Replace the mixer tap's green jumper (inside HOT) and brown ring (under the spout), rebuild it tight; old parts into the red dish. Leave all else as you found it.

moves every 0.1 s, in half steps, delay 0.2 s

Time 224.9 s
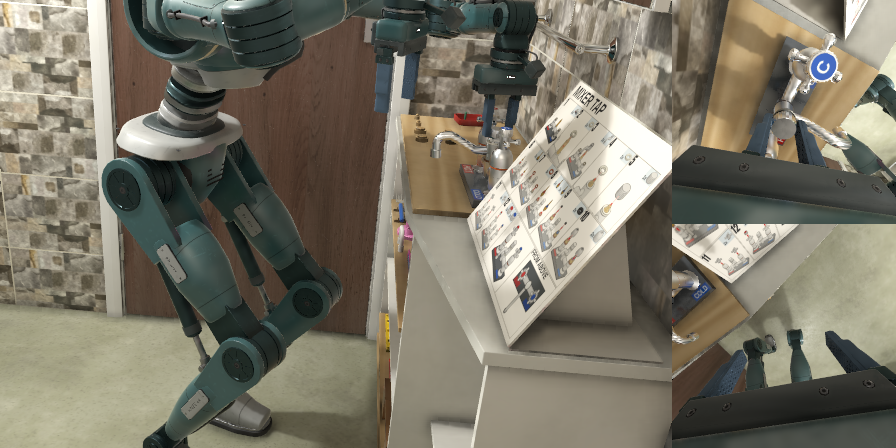C522 R529556526500600500458500409110e481523473 L584580579500600500402500478032e564533652

L500498500498386501500
L500498500498388501500e500502500
L500498500498388501500
L500498500497386500500
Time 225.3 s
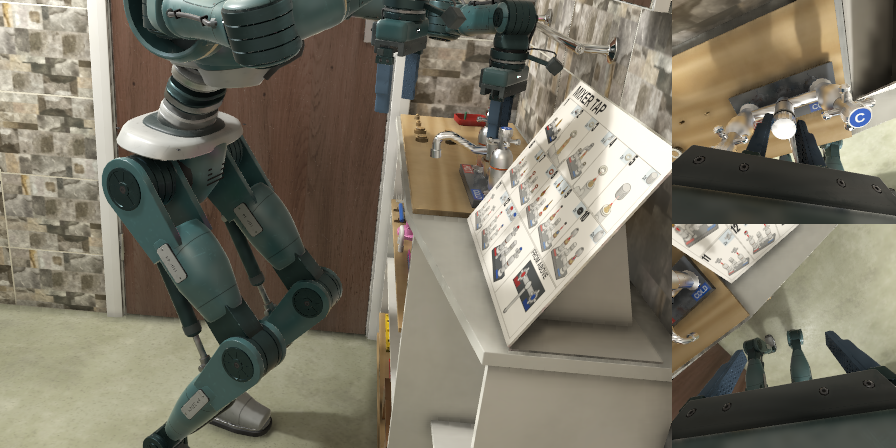C522 R529556526500600500458500409110e481523473 L584580579500600500450500413032e564535651

L500496500497386500500
L500496500497386500500e500502500
L500496500497388500500
L500494500497388500500
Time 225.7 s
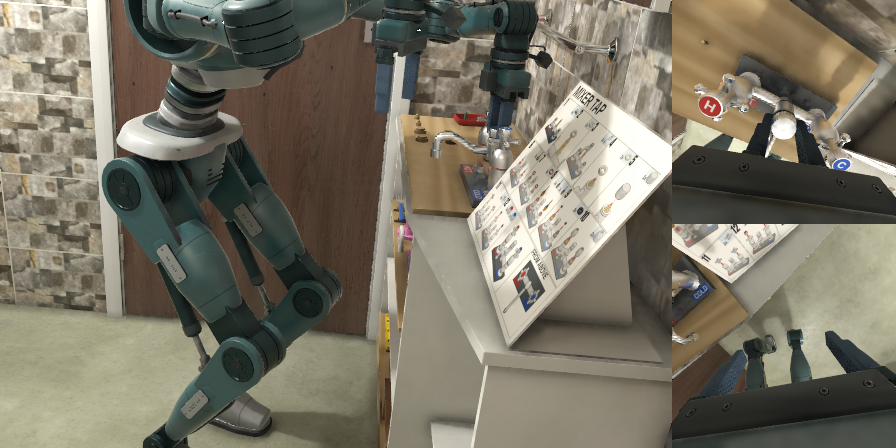C522 R529556526500600500458500409110e481523473 L584580579500600501531500405032e563536651

L500494500497386500500
L500498500500396500500e500502497
L500500500500434500500
hold
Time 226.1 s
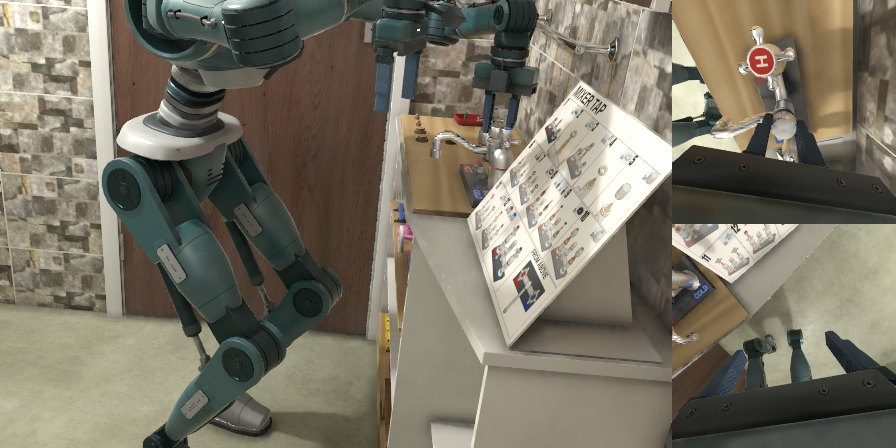C522 R529556526500600500458500409110e481523473 L584579579500600500591500459032e563537651

hold
hold
L500504500
L500506500
hold
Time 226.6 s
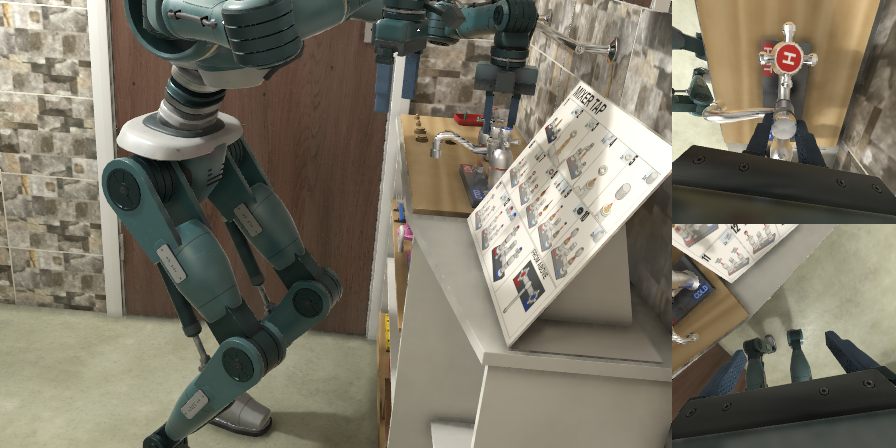C522 R529556526500600500458500409110e481523473 L584579579500600500597499477032e563537651

hold
hold
L500500500500546500514
L500500500502592499512
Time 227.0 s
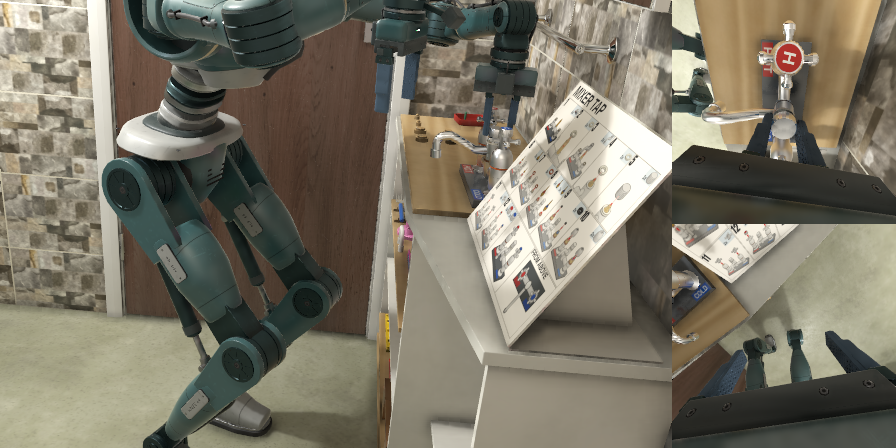C522 R529556526500600500458500409110e481523473 L584579579500600500597500477032e563537651

L500500500502612499500
L500500500500614500500e501488504
L500500500500614500500
L500500500502612499500
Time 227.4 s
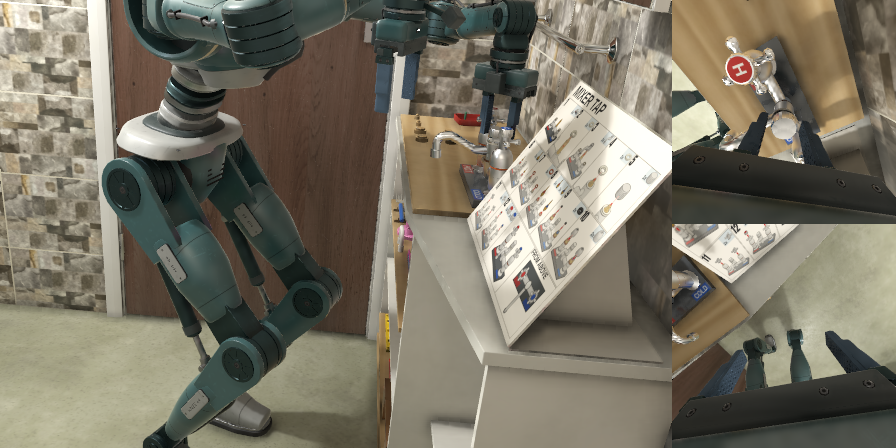C522 R529556526500600500458500409110e481523473 L584580579500600500556499417044e563536651

L499500498502614499500
L499500498502614499500
L500500500503614500500e502490499
L501500502501606502477
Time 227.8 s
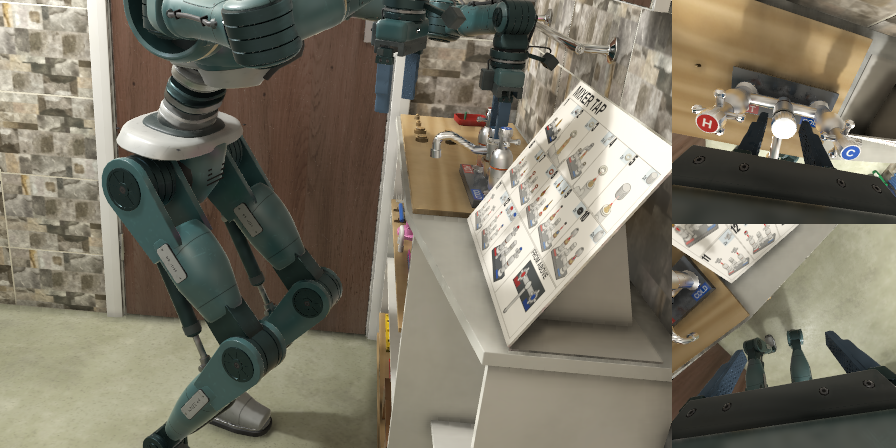C522 R529556526500600500458500409110e481523473 L584579579501600499486500401044e564535651

L500500500500564500500
L500500500500514500500
L500500500500462500500
L500500500500424500500
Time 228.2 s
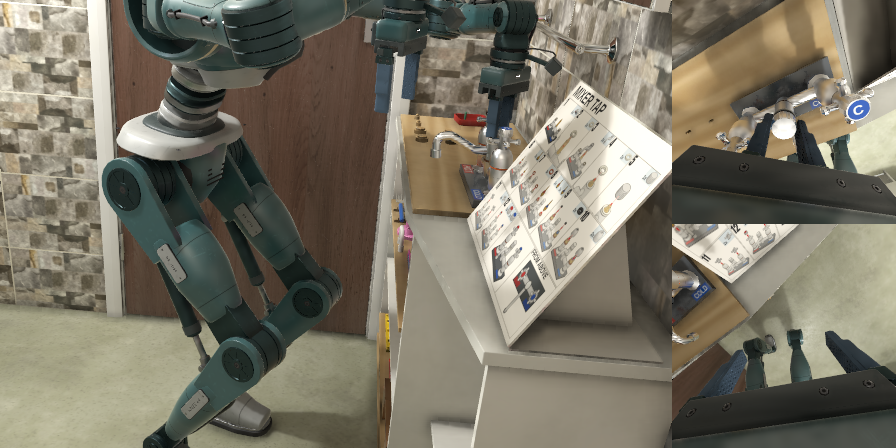C522 R529556526500600500458500409110e481523473 L584579579501600500433500426032e564534651

L500498500500406500500e500500500
L500498500498402501500
L500496500498402501500
L500498500500402500500
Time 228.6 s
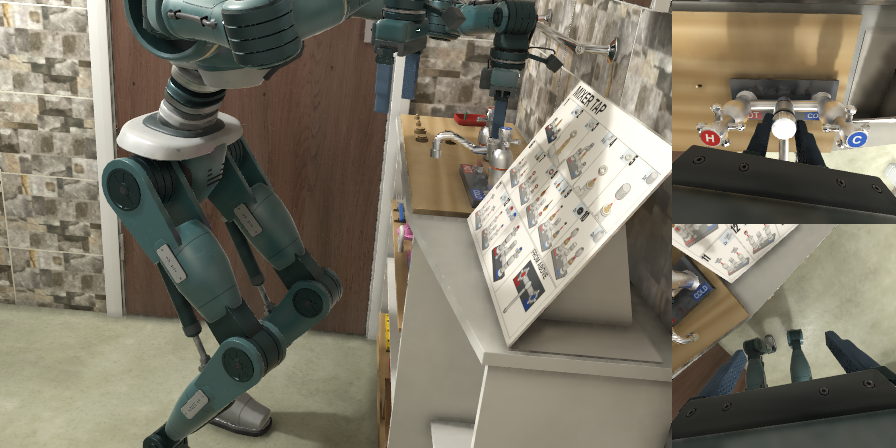C522 R529556526500600500458500409110e481523473 L584579579500600500482500402032e564534651

L500498500500404500500
L500498500499404498500e500500500
L500498500499402498500
L500498500498408501500
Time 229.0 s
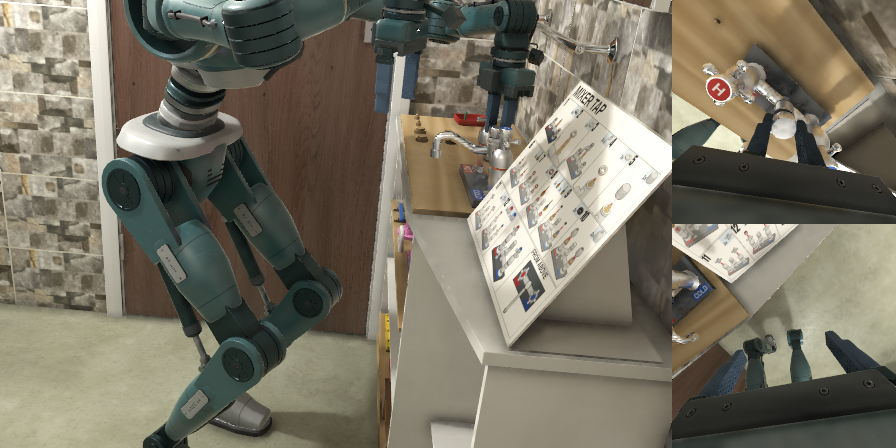C522 R529556526500600500458500409110e481523473 L584579579501600500559500419032e563536651

L500500500498444501500
L500498500500480500500
hold
hold
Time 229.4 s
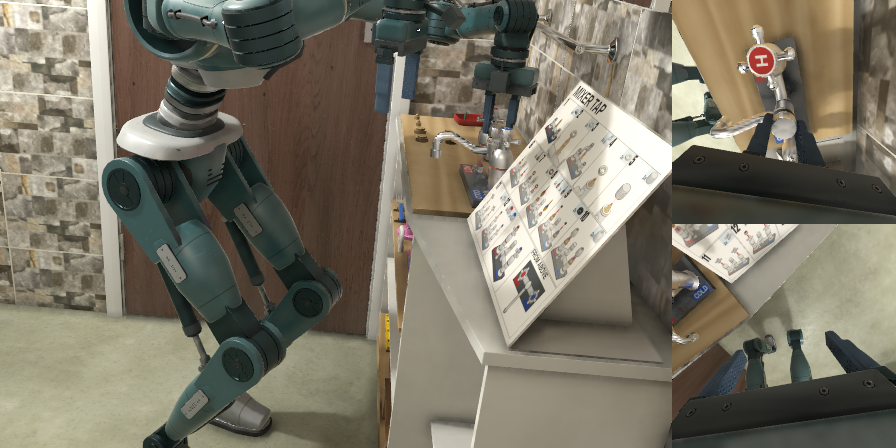C522 R529556526500600500458500409110e481523473 L584579579500600499587499451032e563537651

L500504500
L500506500
L500506500
hold
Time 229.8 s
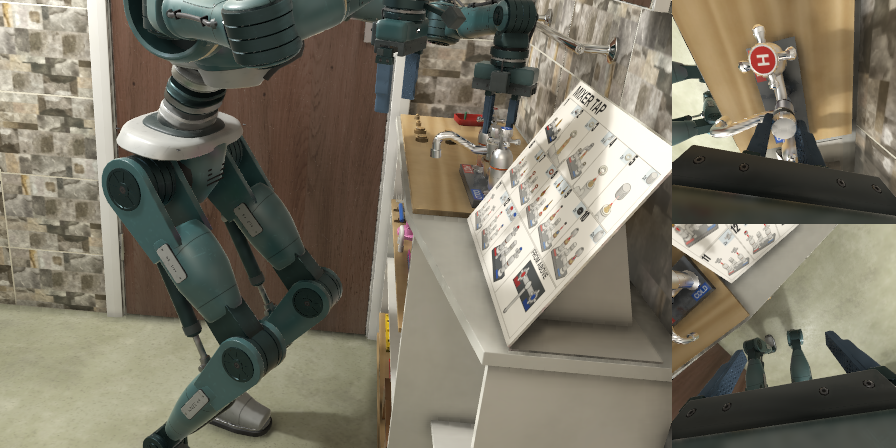C522 R529556526500600500458500409110e481523473 L584579579500600500587499451032e563537651

hold
L500500500500468500500
L500500500500442500500
L500500500500456500500
L500500500500484500500
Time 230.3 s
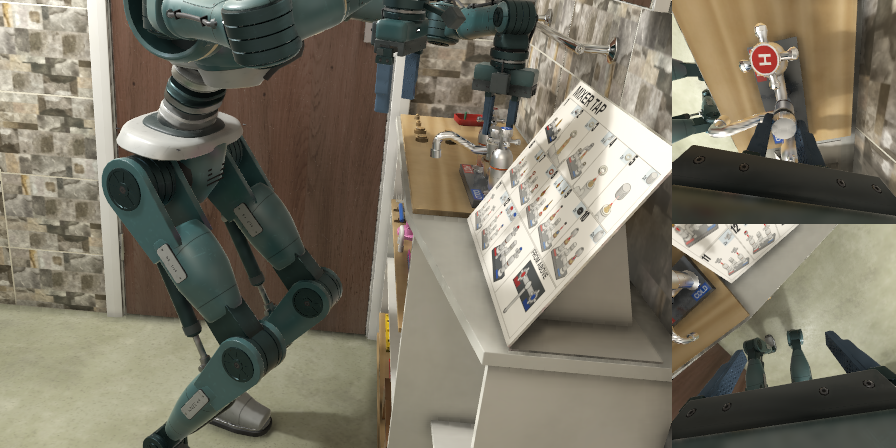C522 R529556526500600500458500409110e481523473 L584579579500600500591500459032e563537651

hold
hold
L500500500500546500514e501490504
L500500500500592500513
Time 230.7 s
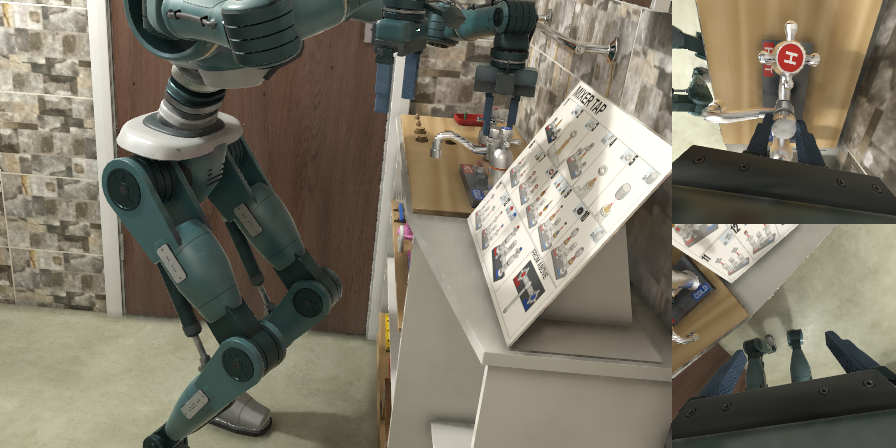C522 R529556526500600500458500409110e481523473 L584579579500600500598500478032e563538650

L500500500500614500500
L500500500502614499500
L500500500502614499500
L500500500500612500500e501490502
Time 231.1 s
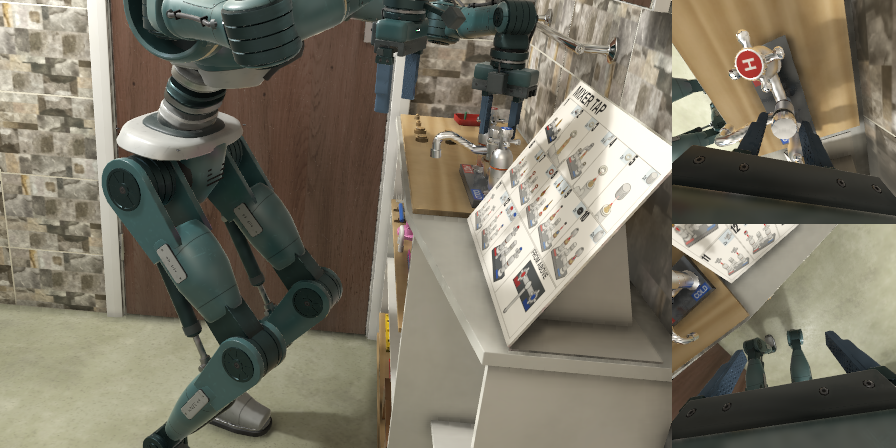C522 R529556526500600500458500409110e481523473 L584579579500600500572500431045e563536651

L500500500500614500500
L500500500500606500476
L500500500502566499500
L500500500502514499500
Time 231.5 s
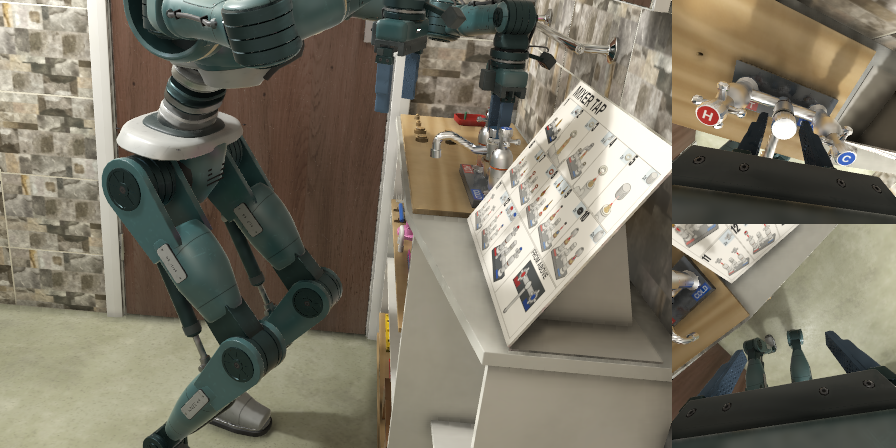C522 R529556526500600500458500409110e481523473 L584580579501600499487499401045e564535651

L500500500500458500500
L500498500498418501500e500500500
L500498500498400501500
L500498500498398501500
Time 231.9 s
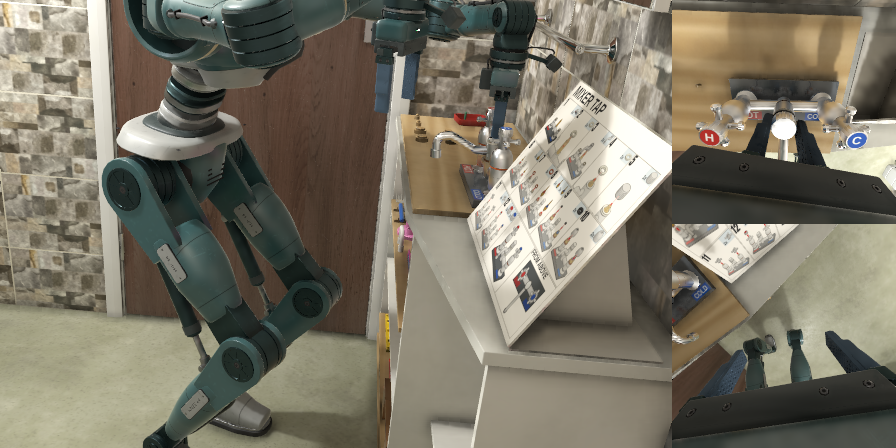C522 R529556526500600500458500409110e481523473 L584580579501600500481500402032e564535651

L500498500500398500500
L500498500500398500500e500502497
L500498500500396500500
L500496500497402500500
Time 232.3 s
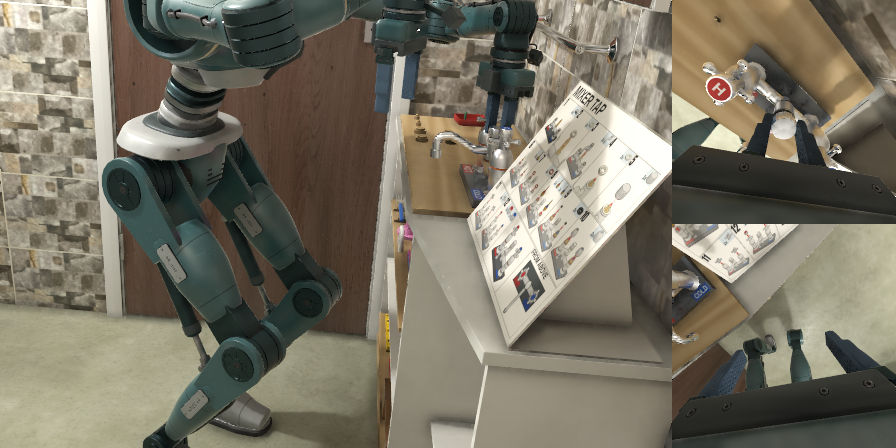C522 R529556526500600500458500409110e481523473 L584579579500600500553500415032e563536651

L500498500498440501500
L500498500500478500500
hold
hold
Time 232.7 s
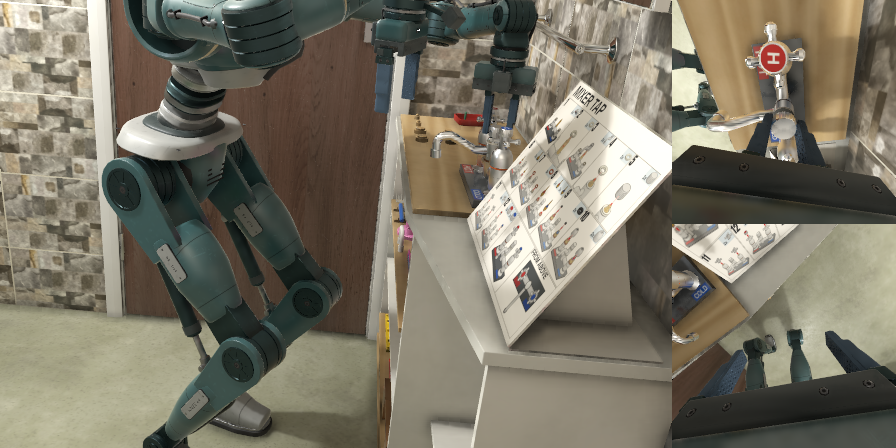C522 R529556526500600500458500409110e481523473 L584579579500600499593499463032e563537651

hold
L500502500
L500506500
hold
hold
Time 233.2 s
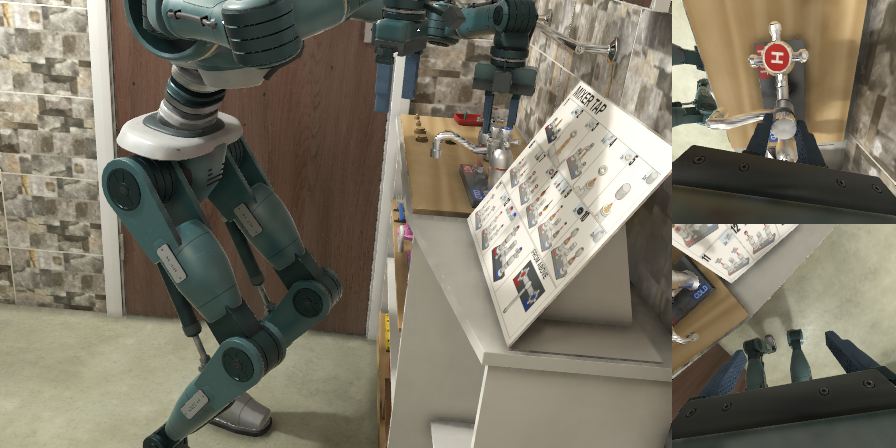C522 R529556526500600500458500409110e481523473 L584579579501600500594499465032e563537651

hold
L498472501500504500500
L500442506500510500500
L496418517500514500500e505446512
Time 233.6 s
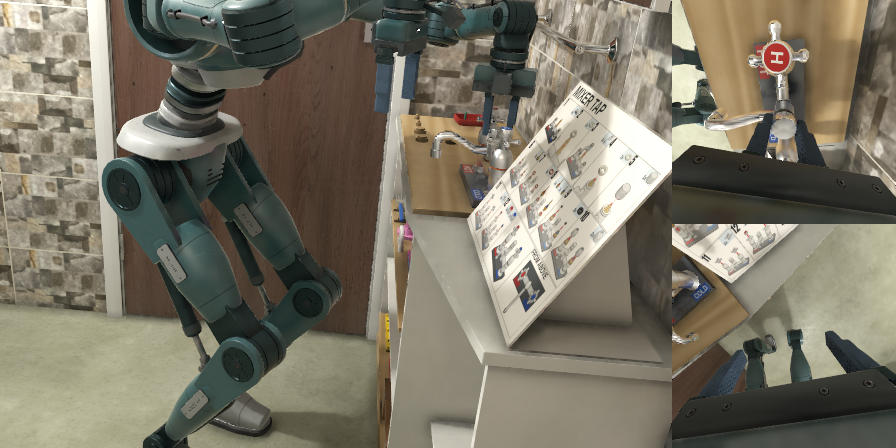C522 R529556526500600500458500409110e481523473 L584580579501600500594499465032e563537651

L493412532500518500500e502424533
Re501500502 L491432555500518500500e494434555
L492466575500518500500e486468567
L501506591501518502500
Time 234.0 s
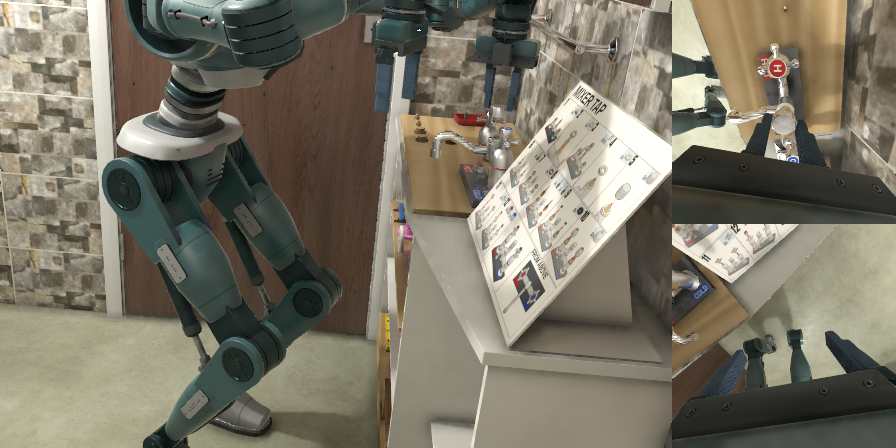C522 R529556526500600500458500409110e481523473 L584564583501600500590499456033e564527654

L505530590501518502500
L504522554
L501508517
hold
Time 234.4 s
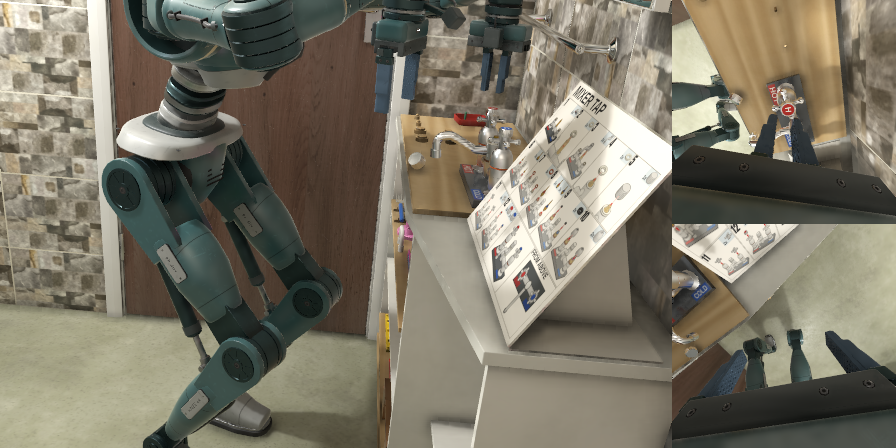C522 R529556526500600500458500409110e481523473 L584563600501600500583499444021e560525670

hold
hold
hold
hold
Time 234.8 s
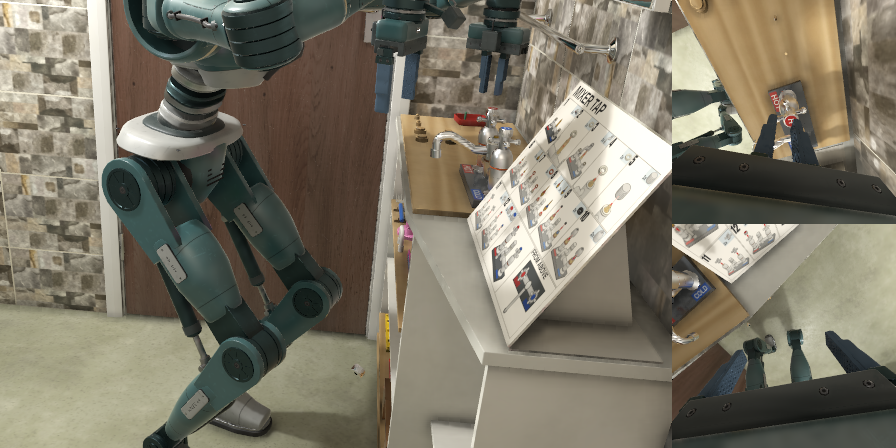C522 R529556526500600500458500409110e481523473 L584564602501600500582499443021e559525672

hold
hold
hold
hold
